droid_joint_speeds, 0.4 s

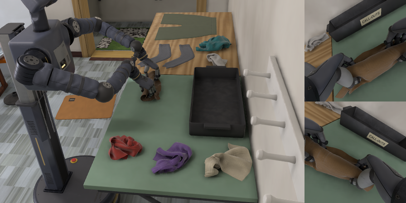R joints 61 -11 -91 74 30 -75 95, 470 219 25, -10 21 -97, 99 1 -10, 21, tips 14 28 125, 21 61 124, 4 66 126, -12 57 119, -28 67 109. L joints 17 74 -40 107 60 -41 38, 471 363 25, -9 -21 -97, -100 -2 9, 21, tips 15 -27 125, 21 -60 122, 4 -66 125, -13 -65 122, -27 -67 109. Torso joints 703. Base. Camera 801 -1345 1019, -16 82 -55, 99 15 -6

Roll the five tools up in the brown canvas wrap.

[0.00, 0.00, 0.00, -0.01, 0.00, 0.01, -0.01, 0.66, 0.002, -0.001, -0.002, -0.002, 0.027, 0.001, 0.000, 0.003, -0.001, 0.000, 0.022, 0.001, 0.000, 0.011, 0.000, 0.01, -0.01, 0.00, 0.00, -0.01, -0.02, 0.00, 0.62, 0.000, 0.010, 0.000, -0.003, -0.026, 0.001, 0.000, 0.005, -0.003, 0.000, -0.010, 0.000, -0.002, -0.008, 0.000, 0.000, 0.000, 0.000, 0.000]
